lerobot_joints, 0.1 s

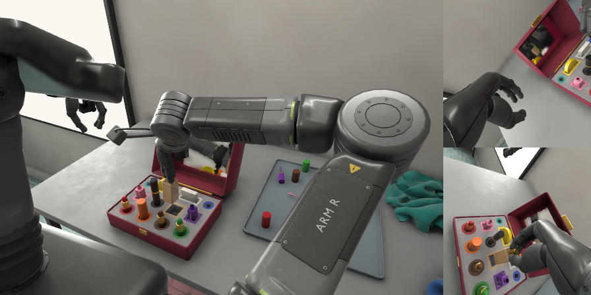R joints 134 24 -98 118 86 -62 62, 433 36 160, 0 -1 -100, 79 61 -1, 7, tips 15 34 125, 23 56 125, 6 56 126, -10 43 56, -22 42 51. L joints 120 71 -73 110 97 -83 16, 483 298 223, 0 0 -100, -90 45 0, 21, tips 15 -29 124, 24 -65 125, 6 -65 126, -10 -40 66, -22 -39 60. Torso joints 145. Base. Camera -7 -254 559, 80 29 -53, 34 -94 0
{"right_j1.pos": 134.2, "right_j2.pos": 24.4, "right_j3.pos": -97.6, "right_j4.pos": 117.5, "right_j5.pos": 85.9, "right_j6.pos": -62.2, "right_j7.pos": 61.7, "right_grip.pos": 7, "right_thumb_x.pos": 15.0, "right_thumb_y.pos": 34.4, "right_thumb_z.pos": 124.6, "right_index_x.pos": 23.4, "right_index_y.pos": 56.5, "right_index_z.pos": 125.4, "right_middle_x.pos": 6.5, "right_middle_y.pos": 55.6, "right_middle_z.pos": 125.9, "right_ring_x.pos": -10.5, "right_ring_y.pos": 42.8, "right_ring_z.pos": 55.8, "right_little_x.pos": -21.9, "right_little_y.pos": 41.6, "right_little_z.pos": 51.2, "left_j1.pos": 119.7, "left_j2.pos": 70.9, "left_j3.pos": -73.4, "left_j4.pos": 109.7, "left_j5.pos": 97.3, "left_j6.pos": -82.5, "left_j7.pos": 15.7, "left_grip.pos": 22, "left_thumb_x.pos": 14.6, "left_thumb_y.pos": -28.7, "left_thumb_z.pos": 124.2, "left_index_x.pos": 24.2, "left_index_y.pos": -64.9, "left_index_z.pos": 125.5, "left_middle_x.pos": 5.9, "left_middle_y.pos": -64.8, "left_middle_z.pos": 125.7, "left_ring_x.pos": -9.7, "left_ring_y.pos": -40.4, "left_ring_z.pos": 65.9, "left_little_x.pos": -21.6, "left_little_y.pos": -38.6, "left_little_z.pos": 59.9, "t1.pos": 144.6, "forward.pos": 0.0, "left.pos": 0.0, "turn_left.pos": 0.0}

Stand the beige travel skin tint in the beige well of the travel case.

{"right_j1.pos": 132.0, "right_j2.pos": 24.2, "right_j3.pos": -99.3, "right_j4.pos": 119.2, "right_j5.pos": 81.4, "right_j6.pos": -61.0, "right_j7.pos": 64.6, "right_grip.pos": 0, "right_thumb_x.pos": 16.2, "right_thumb_y.pos": 47.4, "right_thumb_z.pos": 120.7, "right_index_x.pos": 22.2, "right_index_y.pos": 50.6, "right_index_z.pos": 123.3, "right_middle_x.pos": 6.3, "right_middle_y.pos": 48.9, "right_middle_z.pos": 122.7, "right_ring_x.pos": -10.7, "right_ring_y.pos": 43.1, "right_ring_z.pos": 55.5, "right_little_x.pos": -21.5, "right_little_y.pos": 41.6, "right_little_z.pos": 51.2, "left_j1.pos": 119.7, "left_j2.pos": 71.0, "left_j3.pos": -73.4, "left_j4.pos": 109.7, "left_j5.pos": 97.3, "left_j6.pos": -82.5, "left_j7.pos": 15.7, "left_grip.pos": 22, "left_thumb_x.pos": 14.5, "left_thumb_y.pos": -28.8, "left_thumb_z.pos": 124.2, "left_index_x.pos": 24.2, "left_index_y.pos": -65.0, "left_index_z.pos": 125.5, "left_middle_x.pos": 5.8, "left_middle_y.pos": -64.8, "left_middle_z.pos": 125.6, "left_ring_x.pos": -9.7, "left_ring_y.pos": -40.4, "left_ring_z.pos": 65.3, "left_little_x.pos": -21.4, "left_little_y.pos": -38.6, "left_little_z.pos": 60.0, "t1.pos": 144.6, "forward.pos": 0.0, "left.pos": -0.1, "turn_left.pos": 0.0}
